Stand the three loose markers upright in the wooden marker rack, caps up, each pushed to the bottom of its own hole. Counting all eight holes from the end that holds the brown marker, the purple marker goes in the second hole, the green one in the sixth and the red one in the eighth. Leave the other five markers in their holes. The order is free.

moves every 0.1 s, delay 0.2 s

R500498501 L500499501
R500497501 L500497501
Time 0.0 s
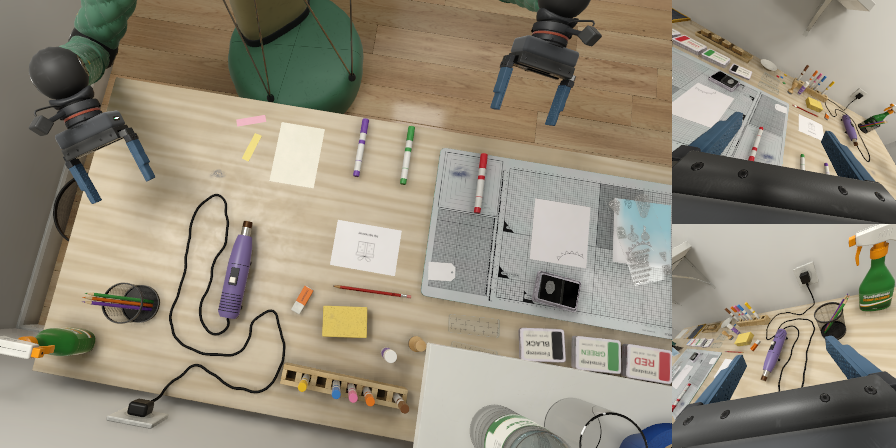C580 R404704304538542418408528472110e340775421 L588704340475539411405472514110e601769479

R500493502e500494498 L500493502e500494498
R500487502e500488499 L500487502e499488499
R500480502e501482499 L500481502e499482500
R500476501e500478497 L500477502e499478498
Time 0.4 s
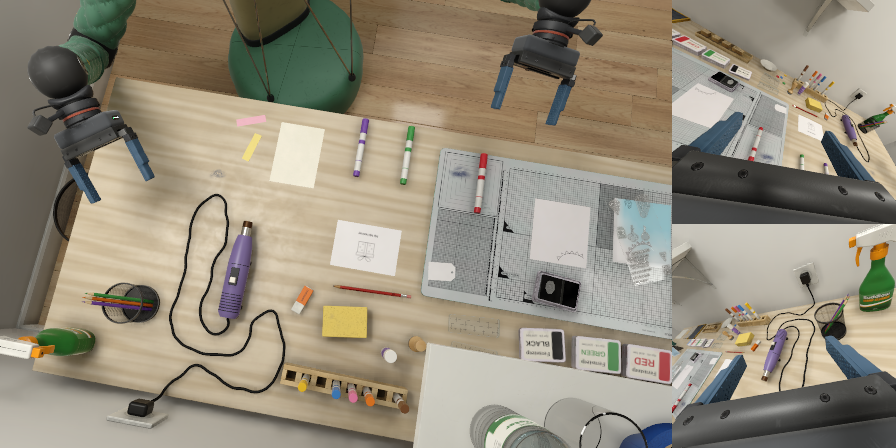C580 R404703304538542418408528472110e340774420 L588702340475539411405472514110e601769479

R500473501e499476494 L501473502e501476497
R500472501e498475493 L501471501e501475495
R500474502e500477496 L500475501e500477497
R500475502e500477497 L500476501e500478498
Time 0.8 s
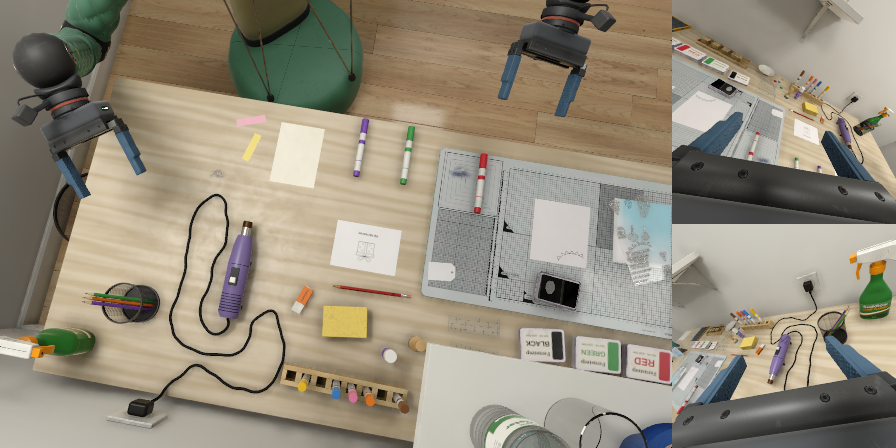C580 R403693304538542418408528472110e340766420 L588692340475539411405473514110e601760479

R500477502e501478498 L500478502e499478499
R500477501e500478498 L500477502e499479499
R500477501e500478498 L500477502e499478498
R500476501e500477497 L500475501e500477498
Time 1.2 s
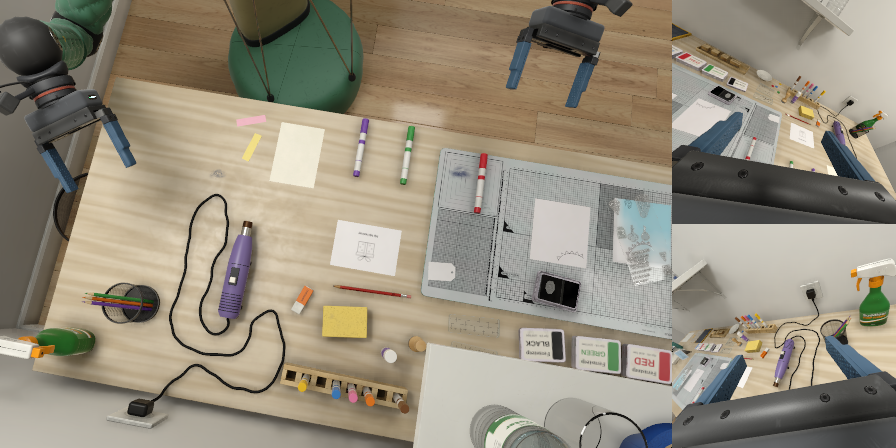C580 R403683304538542418408528472110e340756419 L588683340475539411405472514110e602751478

R500476502e501478497 L500477501e500478498
R500477502e501478498 L500478501e499478499
R500478502e501479499 L501479502e498480499
R501476502e500478497 L501477502e499478498
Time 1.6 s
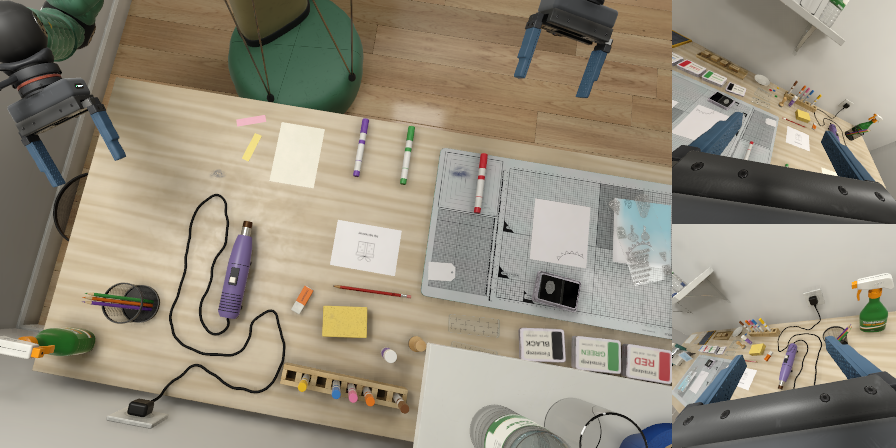C580 R403674304538542418408528472110e340747419 L588673340475539411405472514110e602741478

R501477502e500478497 L500477502e500478498
R500477501e500478498 L500477502e500478498
R500477501e500478498 L500477502e499478498
R500476502e500477497 L500477501e499478498
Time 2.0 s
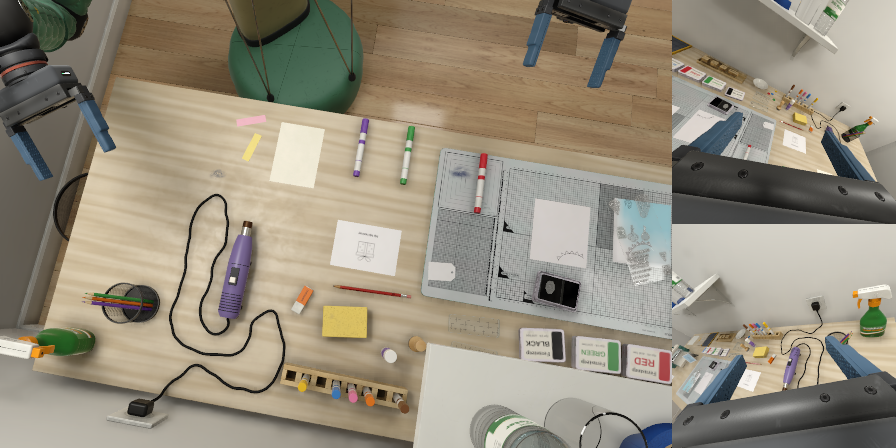C580 R404665304538542418408528472110e340738419 L588665340475539411405472514110e602732478

R500477502e501478498 L500478501e499478499
R500481502e502480502 L500481502e498480501
R500487502e502485503 L500487502e497485501
R500492502e501491501 L501492502
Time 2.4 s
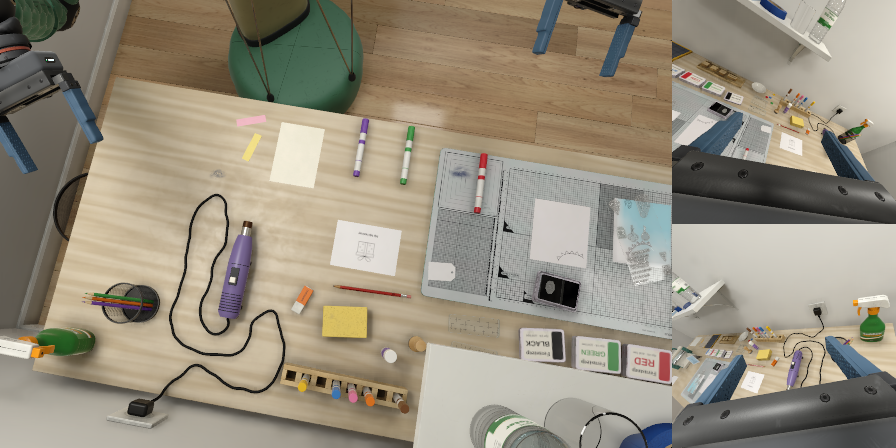C580 R403656304538542418408528472110e340729419 L588656340475539411405472514110e602723478

R500497501e500498497
hold
L500498501
hold
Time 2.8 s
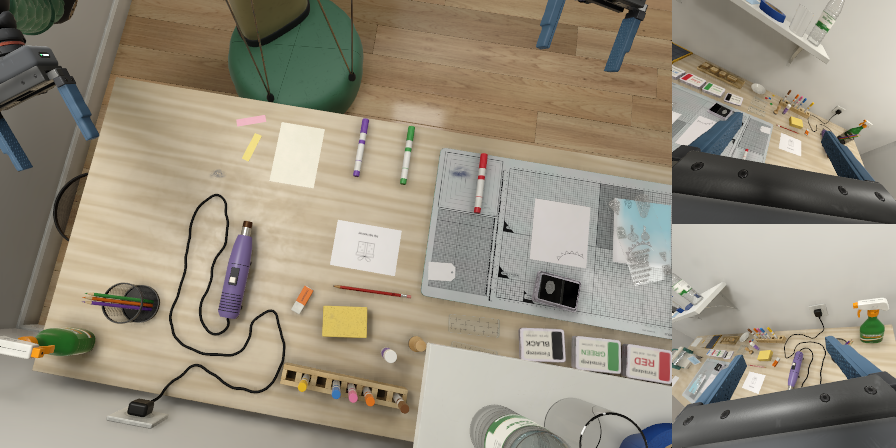C580 R403654304538542418408528472110e340725421 L588654340475539411405472514110e601719479

R500497502500500500497
R505497502
R513498500499500501500
R526499499498499504491
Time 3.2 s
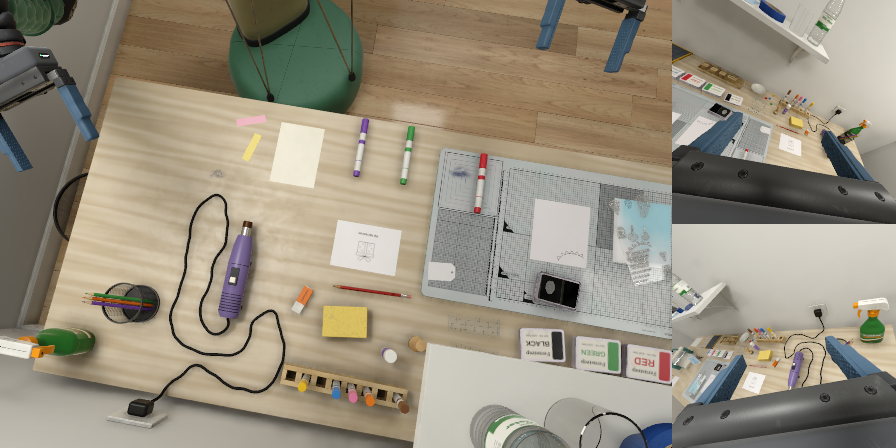C580 R404654303538542418408528472110e340725421 L588654340475539411405472514110e601720479

R537500497498497508477
R550502497496494516500
R560505498494491526487
R565508501492488532500
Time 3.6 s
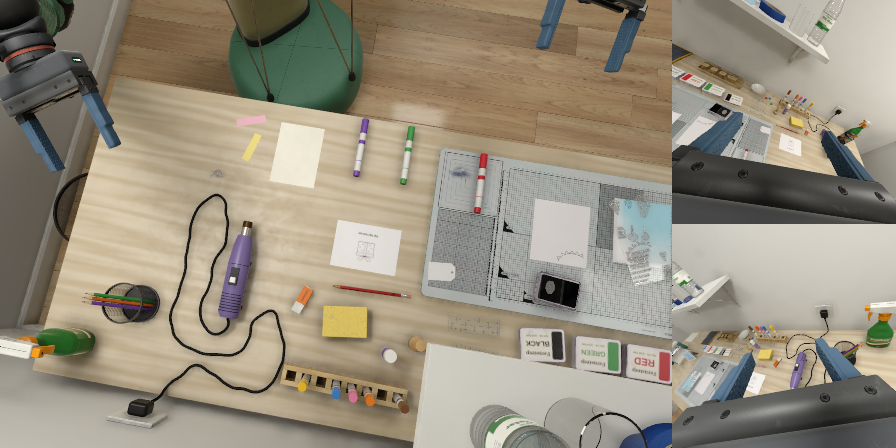C580 R416655302537543418407520469084e340724415 L588654340475539411405472514110e601720479

R565511503492486533487e476439433
R557513505494487530500e485442435
R548512506496489526500e495449440
R542512507497490522500e506459447
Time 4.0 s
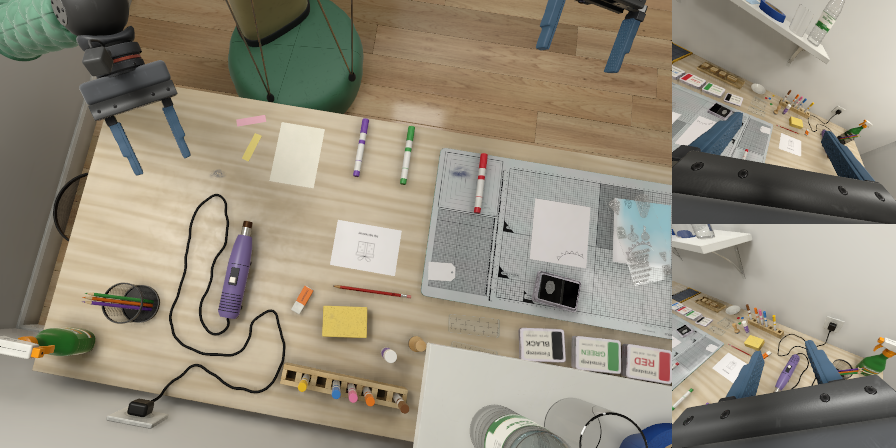C580 R442660301530549418415475454058e331706393 L588654340475539411405472514110e601720479

R540512507497489522487e514468451
R540515508497489522500e529489458
R541516510497488523500e539503462
R539516511498489521500
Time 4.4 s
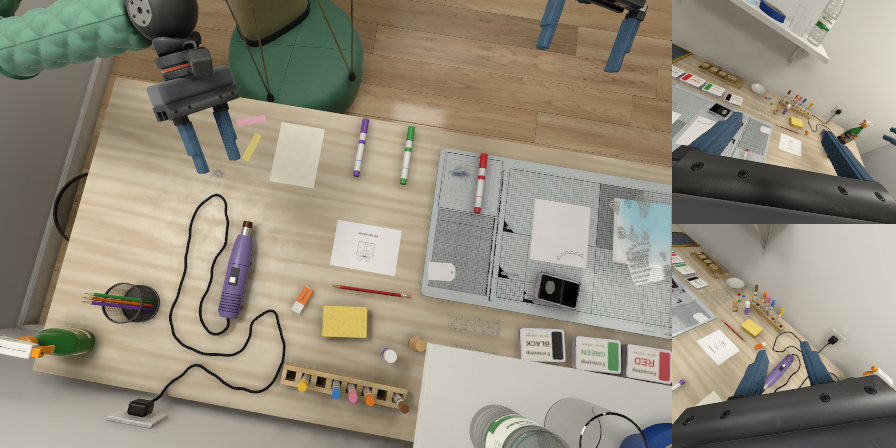C580 R459666303524554419436446445045e332688371 L588654340475539411405472514110e601719479

R535516510499489520500
R532516510499490518500e529491470
R530515512499490517500e524477467
R530516512499490518500e525472465
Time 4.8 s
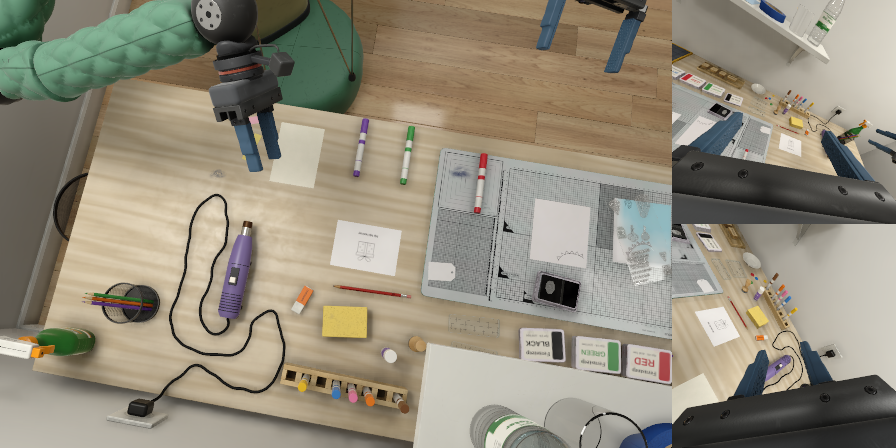C580 R475673307519558421464430439045e347689357 L588654340475539411405472514110e601720479

R532520513500489519500e531478467
R534523515500488520500e537484469
R537527518500486523500e545491471
R542532522501483528500e555497473
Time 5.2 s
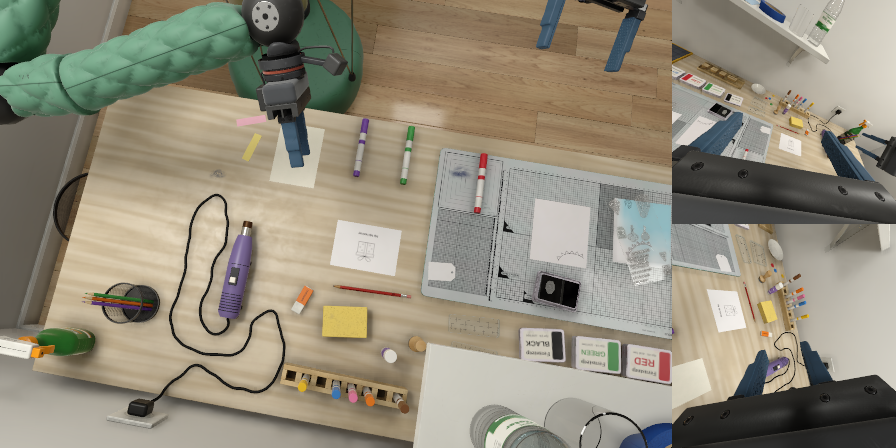C580 R488682311514562423493423437045e357679343 L588654340475539411405473514110e601719480

R546538525502481531500e562504477
R548542529502479532500
R546544531503479532500
R543545532504479531500
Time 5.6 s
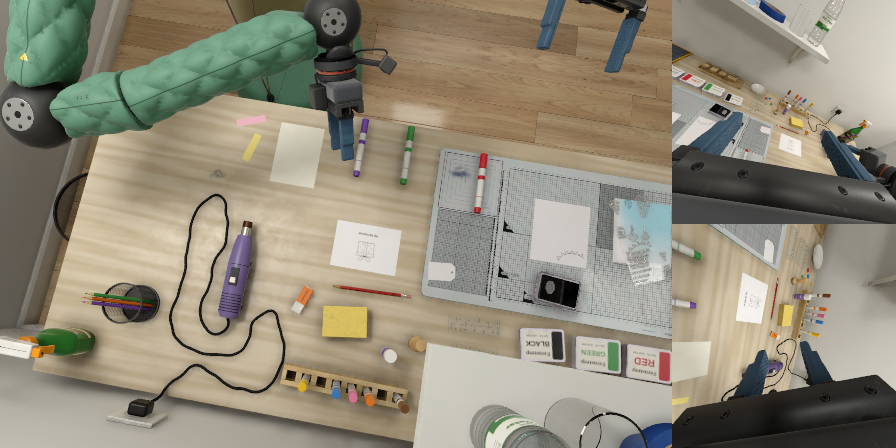C580 R506696320507567426539430441045e378677332 L588654340475539411405472514110e601719479

R540545532505478530500
R539547534506477531500
R537546534506478529500e561501496
R536546535506479526500e566482490
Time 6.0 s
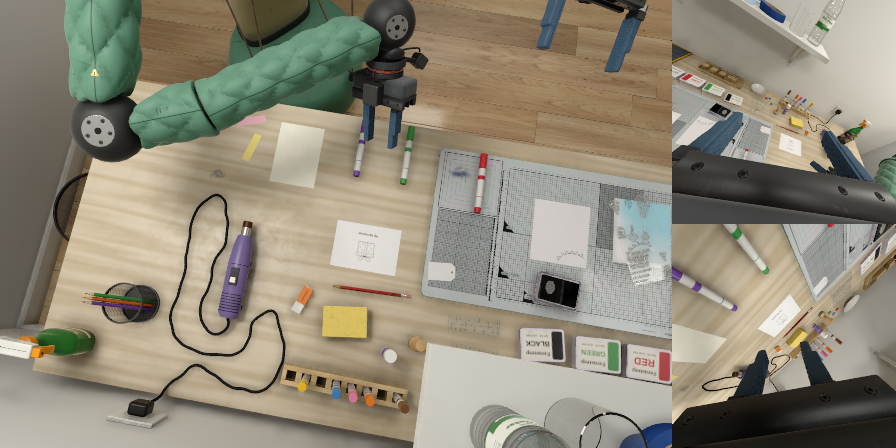C580 R524716333498572430582461457045e404682328 L588654340475539411405472514110e601719479

R532544533506482521500e568467487
R527538528505489514500e562465490
R520530522503495507500e552472496
R514521517e539478498
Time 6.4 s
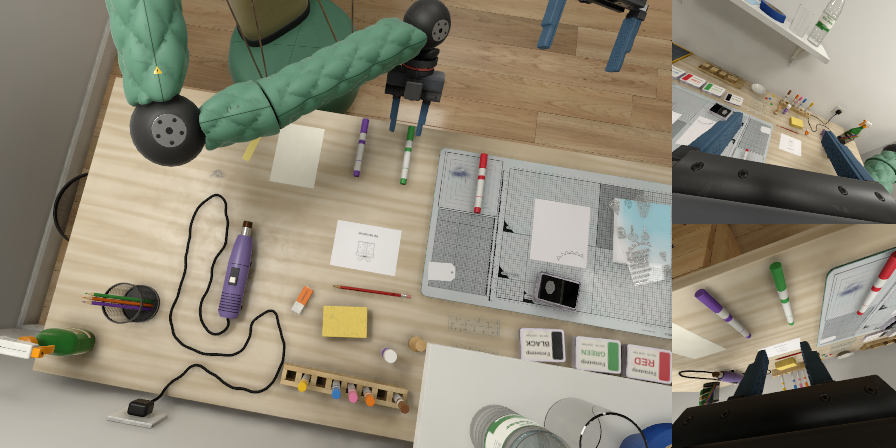C580 R538736346490575434598496481045e431675324 L588654340475539411405472514110e601720479

R507512510e524486499
R502504505e511494500
hold
hold
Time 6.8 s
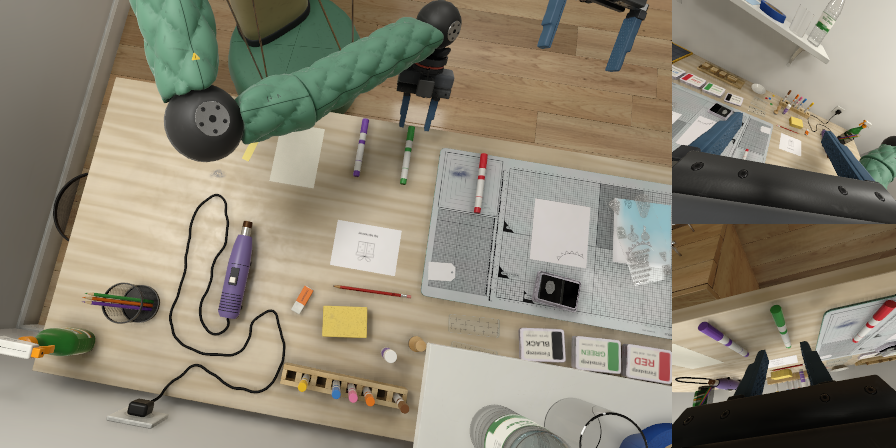C580 R544744352489575435599500484045e448666323 L588654340475539411405472514110e601720479

hold
R499499500
hold
hold
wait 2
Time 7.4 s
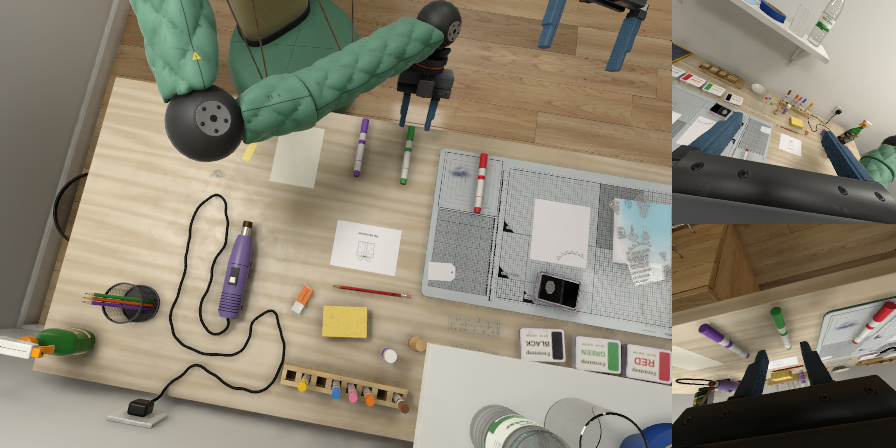C580 R544744352489575435599500484045e449665323 L588654340475539411405472514110e601720479

hold
R498497501
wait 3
R499504501e505499501
R499511502e509496501
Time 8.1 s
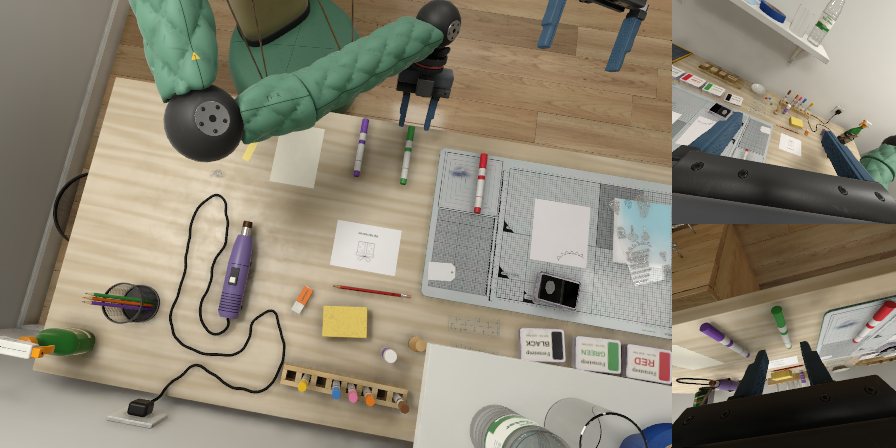C580 R544744352489575435599500484045e449665323 L588654340475539411405472514110e601720479

R500521503e517491501
R500527503500500500483e521488501
R499524503e518494503
R499516501
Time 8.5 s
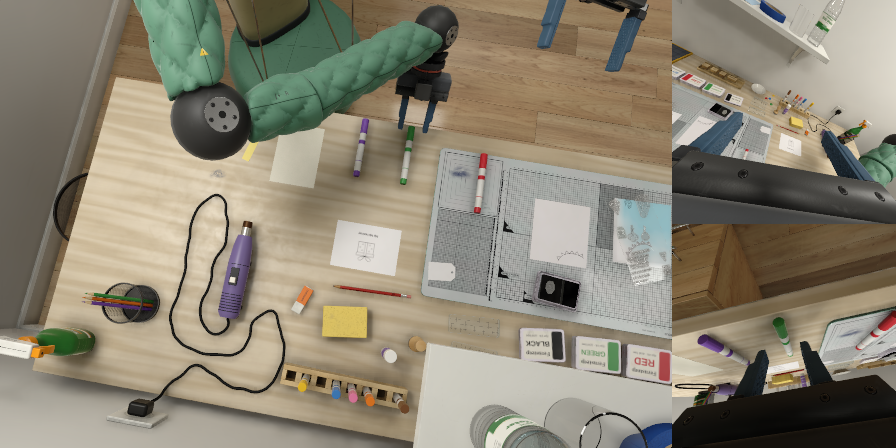C580 R544751353489575435599500484045e452663323 L588654340475539411405472514110e601719479

R498508501
hold
hold
R499498501500500500472
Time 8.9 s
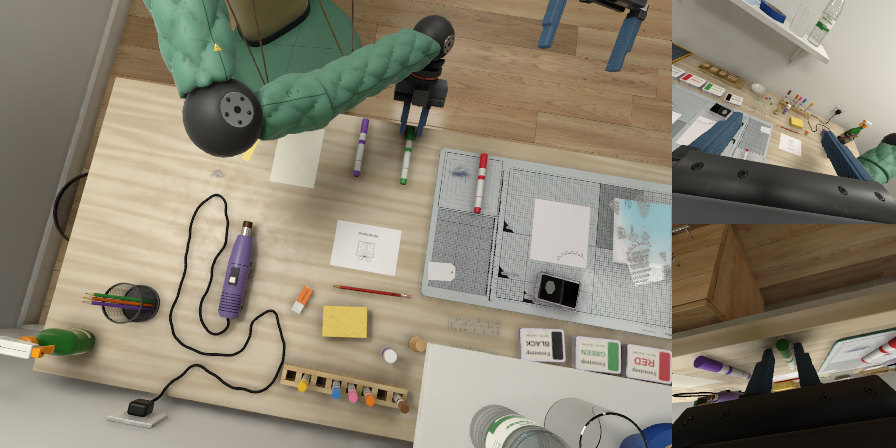C580 R544757353489575435599500484028e456662324 L588654340475539411405472514110e601719479

hold
hold
hold
hold
hold
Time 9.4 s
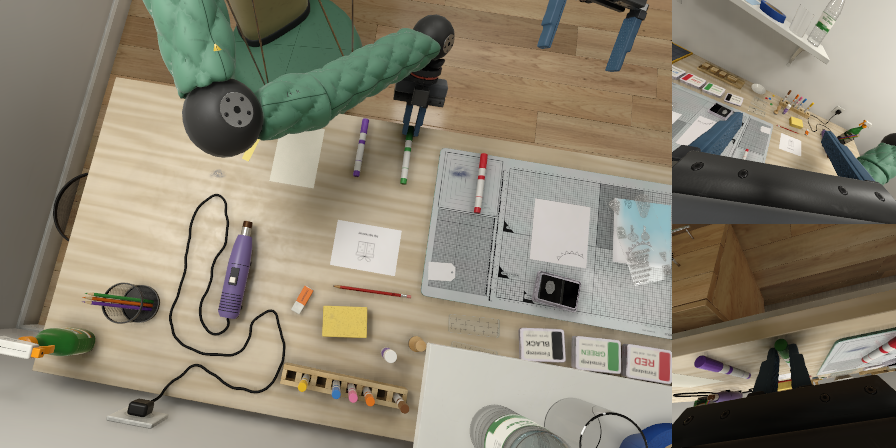C580 R544757353489575435599500484015e456662324 L588654340475539411405472514110e601719479

R498492498
R497483494500501499500
R493471486500503498500e494474490
R488462477499506495500e488461485
R484454466497517486500e471467484
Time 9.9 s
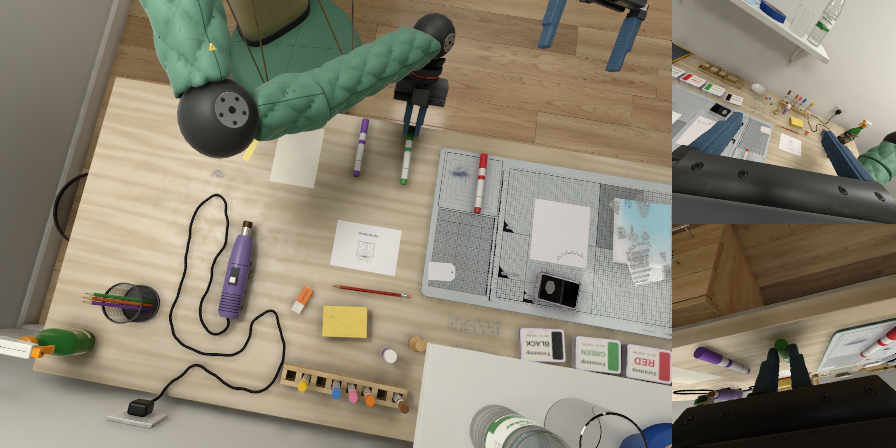C580 R543753351489576435599499483015e455660323 L588654340475539411405472514110e601719479

R481452458495528476500e460472485
R478453453493534471500e456475487
R478455451492535469500e454485491
R477460449492536469500e448496494
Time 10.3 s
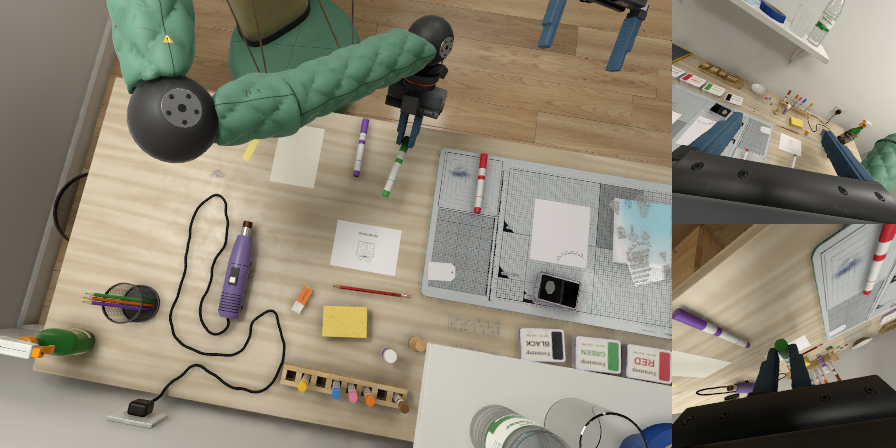C580 R536735336489575435586475457015e444646316 L588654340475539411405472514110e601720479

R477463446492536468500
R476466443491536468500
R476469443491535468500
R476472442491534468500
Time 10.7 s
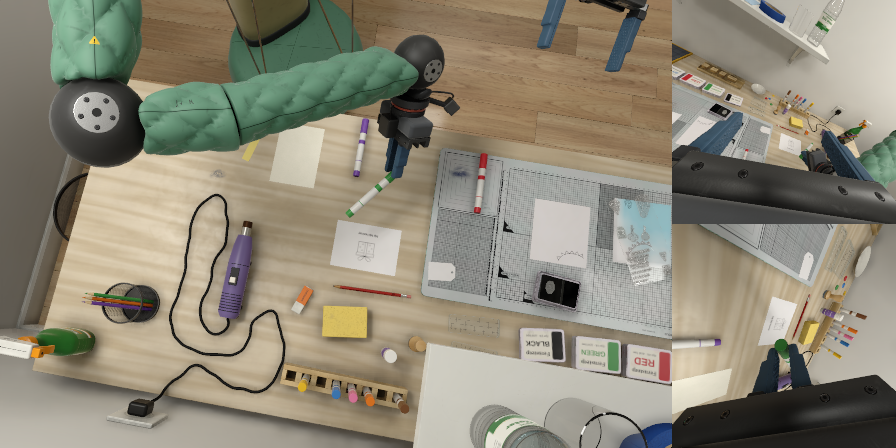C580 R527718314488573433535440428015e422641313 L588654340475539411405472514110e601719479

R476475441491534467500
R476479439491535466500
R477483440491533467500e474510506
R477486439491533467500e479511506
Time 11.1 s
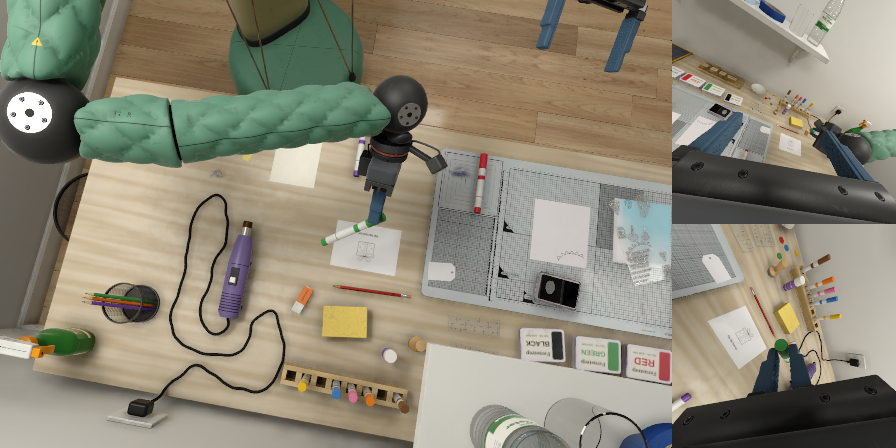C580 R517708289487571430466431436015e402644315 L588654340475539411405472514110e601719479

R477490438491533467500e484513506
R478493438491533466500e491513505
R479496437491533466500
R479497436491530468500
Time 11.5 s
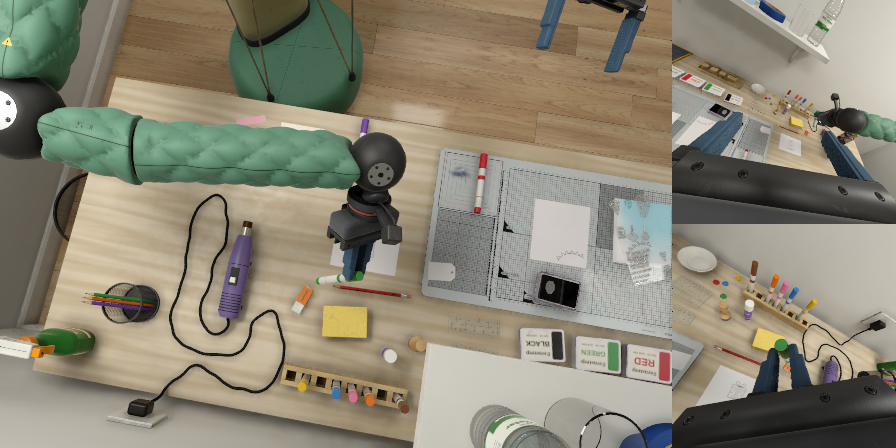C580 R507703263486569429415455473015e391648318 L588654340475539411405472514110e601720479

R481500437492526472500
R484507443495517482500
R487515450497507492500
R490521457
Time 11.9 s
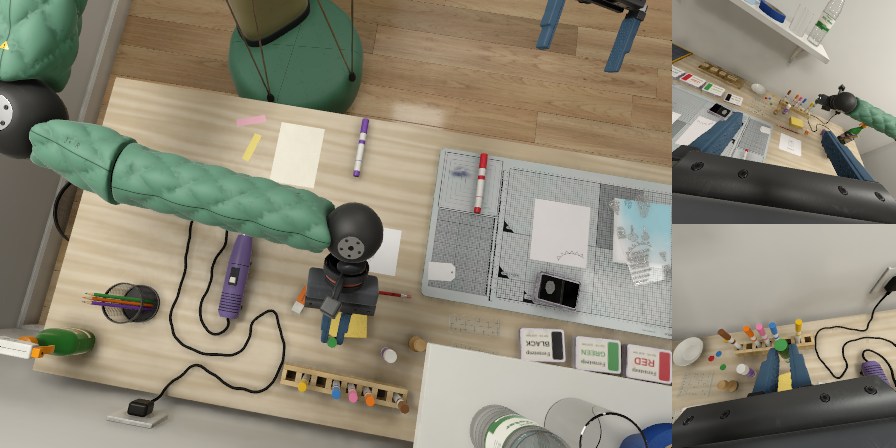C580 R498703235485567427401496516015e387653320 L588654340475539411405472514110e601719479

R493524466
R496522477500499500500
R499516487e518506498
R501507495
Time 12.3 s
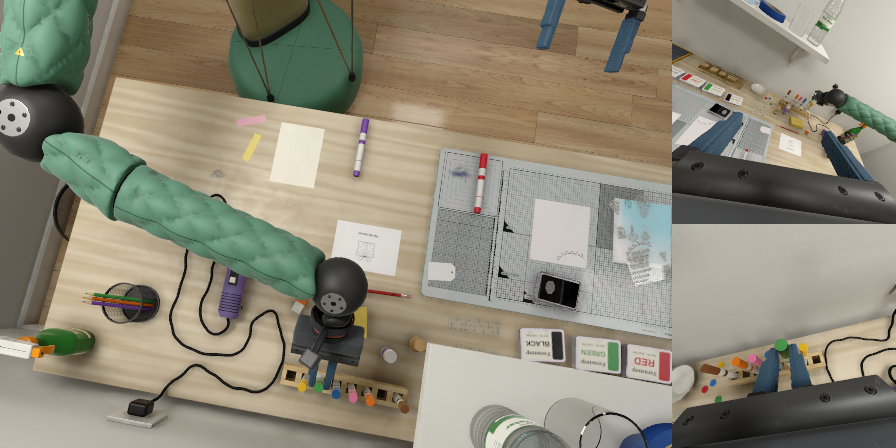C580 R493713218485566426402500520015e391656320 L588654340475539411405472514110e601719480

hold
R501499502
hold
hold
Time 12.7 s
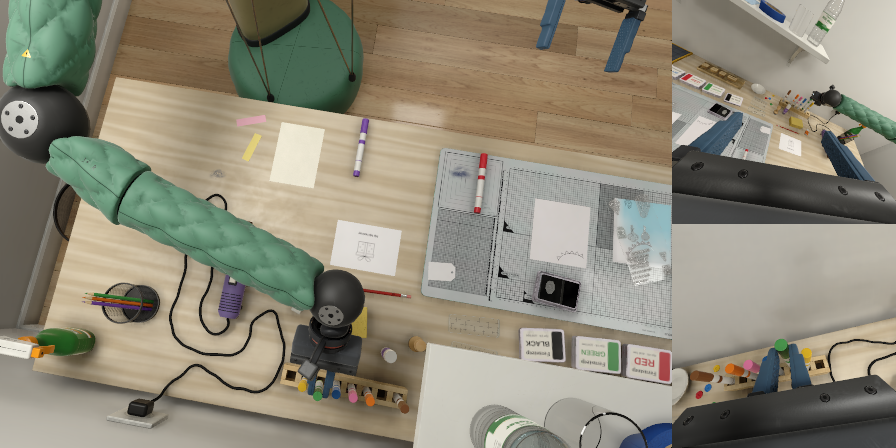C580 R493716215486566426402500519015e393657320 L588654340475539411405472514110e601719480

hold
hold
R501498503
R502497503
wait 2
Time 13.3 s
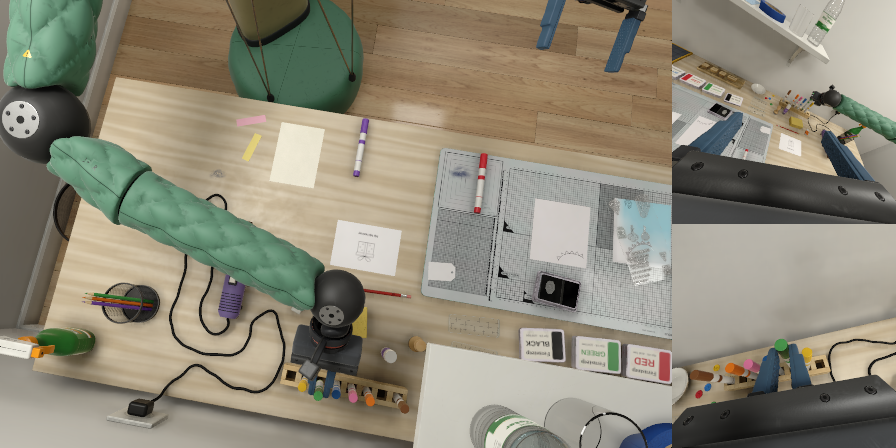C580 R493716215486566426402500519015e393657320 L588654340475539411405472514110e601719480

R500498502
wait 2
R500500502
R500501502
R500501503
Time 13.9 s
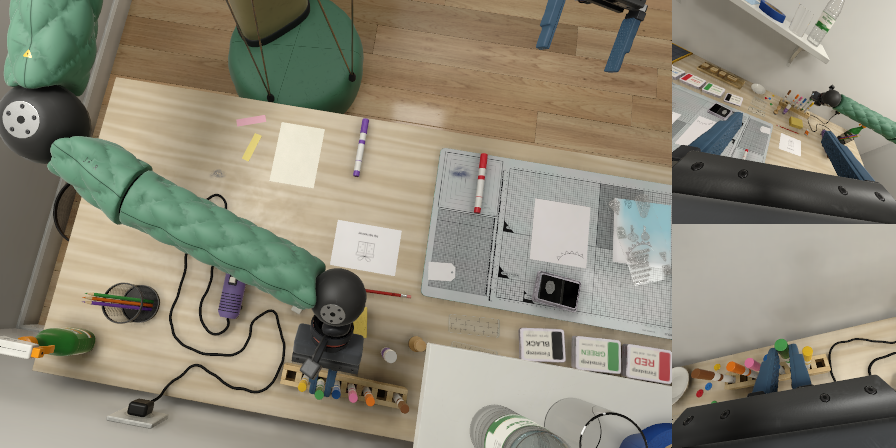C580 R494716215486566426402500519015e393657320 L588654340475539411405472514110e601719480

R500501502
R500502502
R501503502
R501504502
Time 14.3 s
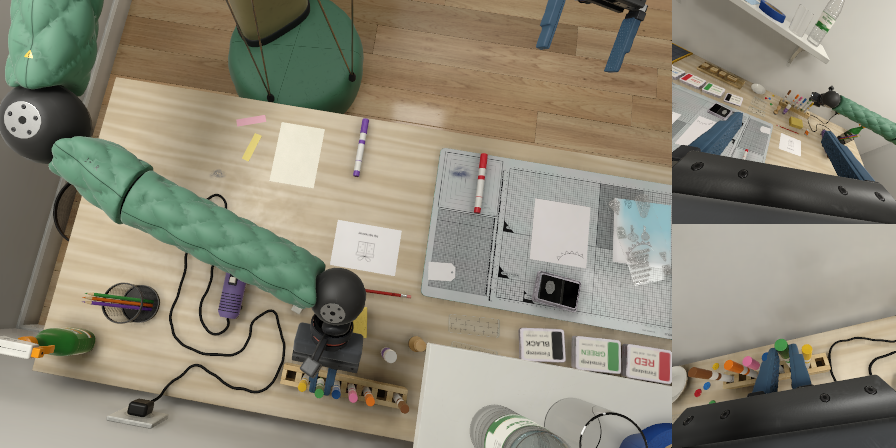C580 R494718216486566426402500519015e393658320 L588654340475539411405472514110e601719480

R500504501
R500504501
R500503502
R500503502
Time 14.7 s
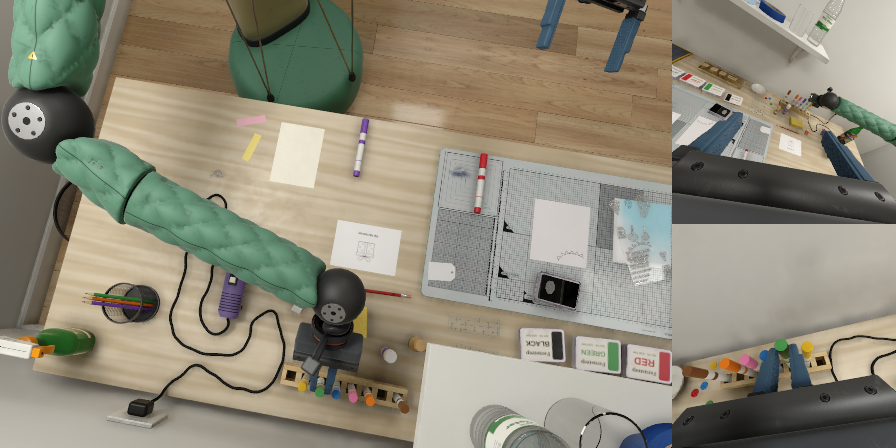C580 R494720216486566426402500519015e394659320 L588654340475539411405472514110e601719480

R500503502
R500504501
R500504501
R500504502
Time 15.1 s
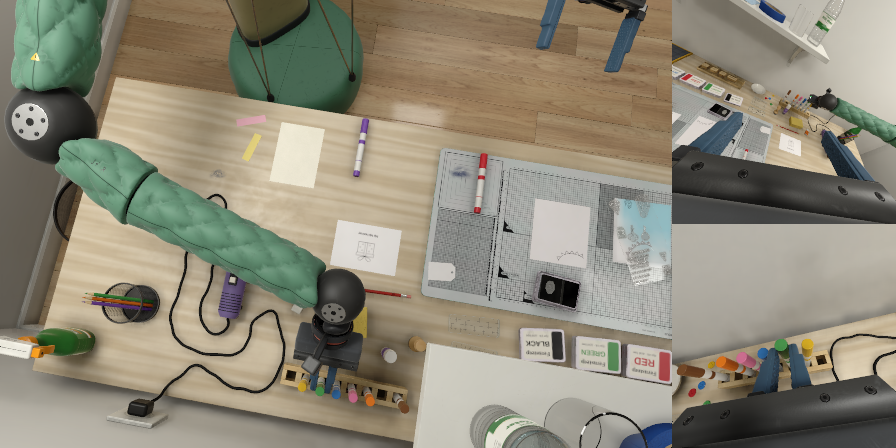C580 R494723216486566426402500519015e394660320 L588654340475539411405472514110e601719480

R500504502
R500504502
R500503501
R500503501
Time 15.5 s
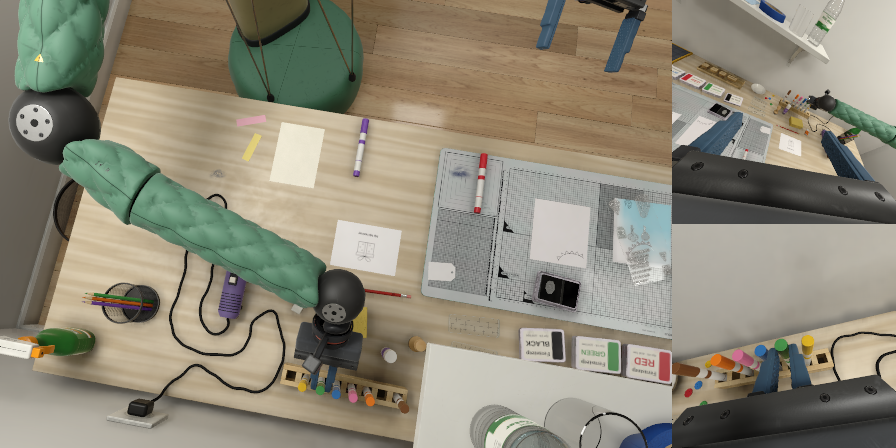C580 R494726216486566426402500519015e395661321 L588654340475539411405472514110e601719480

R500504502
R500504502
R501502502
R500498502
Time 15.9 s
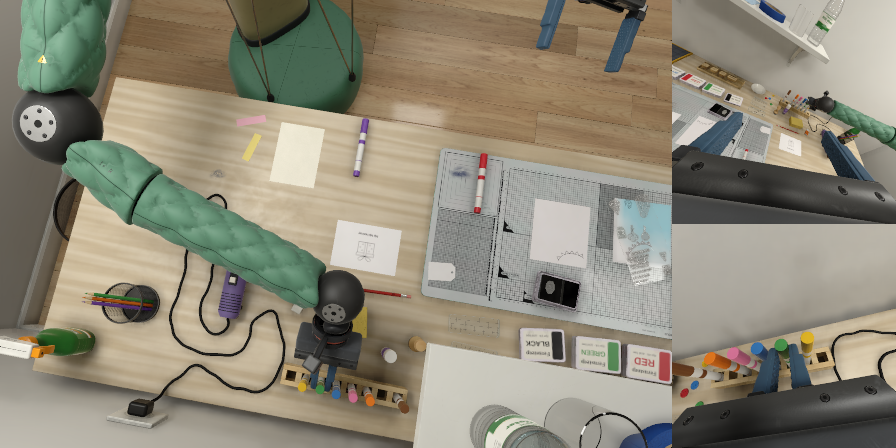C580 R494728216486566426402500519015e395662321 L588654340475539411405472514110e601719480

R500498501
hold
hold
hold
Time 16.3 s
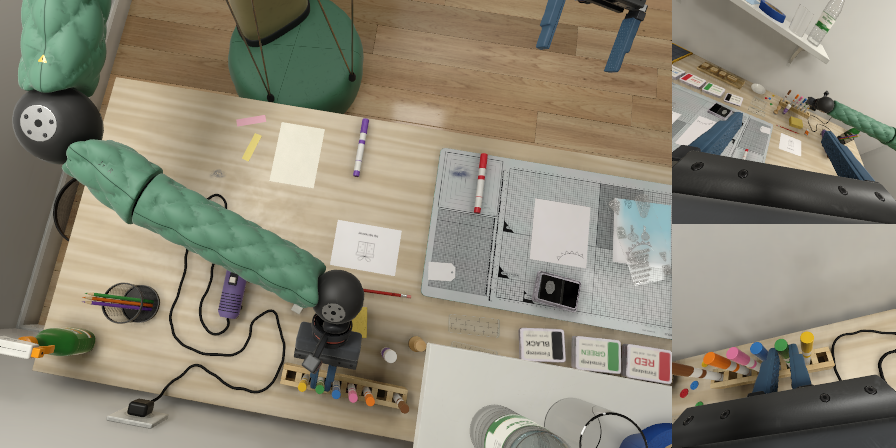C580 R494728216486566426402500519015e395662321 L588654340475539411405472514110e601719480

hold
R501498502500500500510
R501498502500500500506
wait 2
R500497501
